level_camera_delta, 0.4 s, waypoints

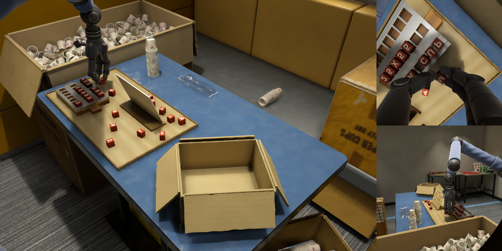R -375 677 1180, -5 100 -3, 20 4 98, 11, tips 0 -17 176, 15 11 176, -15 22 179. Base. Camera 1492, 0 62 78, 100 0 0

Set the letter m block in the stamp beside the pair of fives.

R440470474507511495489t500506498i500499499m500489496
